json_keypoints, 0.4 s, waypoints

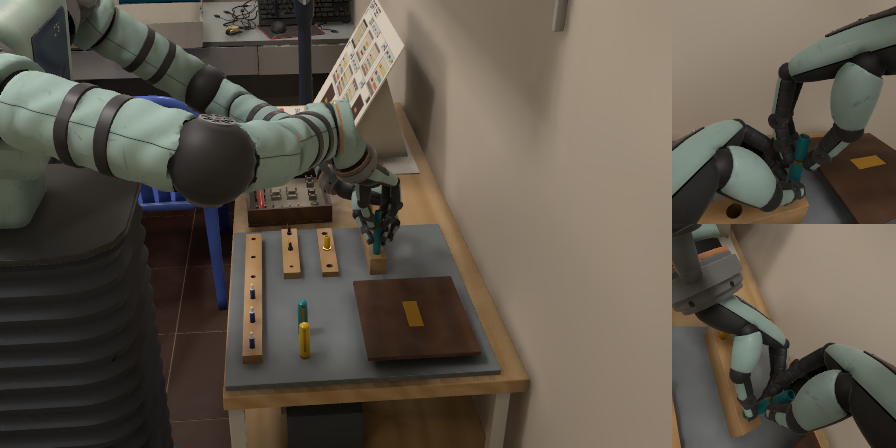R 549 -62 96, -1 -1 -100, 87 50 -1, 4, tips 12 33 104, 20 49 105, 4 48 105. L 551 -57 66, -1 -82 -57, -100 1 0, 6, tips 13 -30 105, 22 -47 106, 5 -49 105. Base. Camera 391 -1082 661, 8 87 -48, 100 -9 0
{"right": {"points": [550.6, -61.5, 216.1, 538.9, -68.3, 96.3, 559.4, -56.6, 95.9], "thumb": [12.0, 32.6, 103.9], "index": [19.8, 49.5, 105.0], "middle": [4.4, 48.2, 105.1]}, "left": {"points": [552.2, 41.2, 134.8, 538.6, -57.0, 66.0, 564.3, -57.2, 66.1], "thumb": [12.5, -29.7, 104.7], "index": [21.5, -47.0, 106.2], "middle": [5.1, -48.8, 105.2]}, "base": [0.0, 0.0, 0.000]}

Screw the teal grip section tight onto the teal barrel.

{"right": {"points": [551.6, -62.9, 216.1, 541.7, -59.4, 96.1, 560.6, -65.8, 96.1], "thumb": [15.1, 47.0, 98.4], "index": [18.5, 42.0, 102.6], "middle": [4.4, 40.7, 101.6]}, "left": {"points": [552.8, 40.5, 135.9, 541.9, -57.3, 66.5, 561.9, -57.5, 66.5], "thumb": [14.5, -41.7, 100.7], "index": [18.5, -40.1, 103.2], "middle": [5.3, -42.9, 102.3]}, "base": [0.6, 0.7, -0.001]}
